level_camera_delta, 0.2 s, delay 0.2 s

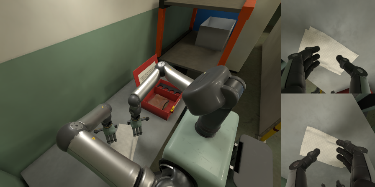R -42 867 524, -1 100 0, 29 0 -96, 44, tips 0 -31 145, 23 30 147, 0 30 147, -23 30 146. L -213 869 475, 2 100 0, -27 0 96, 44, tips 0 31 145, 23 -31 147, 0 -31 147, -23 -31 147. Base. Camera 1016, -1 69 73, 100 1 0

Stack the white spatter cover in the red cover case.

R491523485499521501514t500492500i500506500m500506500r500507500 L505523514500521500513t500507500i500494500m500494500r500493500 B500500500
